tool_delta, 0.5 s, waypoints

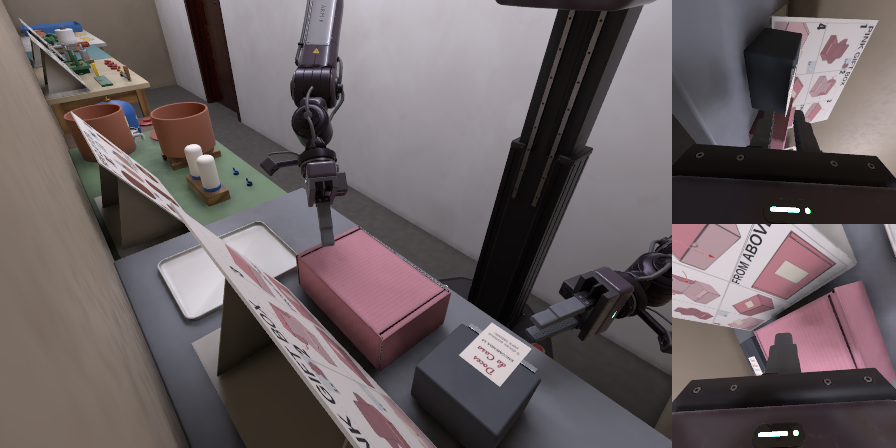R -22 376 476, 12 68 -72, -12 73 67, 0. L 289 433 333, -94 14 -30, -12 -99 -10, 24. Base. Camera 510, -1 59 81, 100 2 0

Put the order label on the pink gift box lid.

R500500500 L499505549500500500476 B500500500
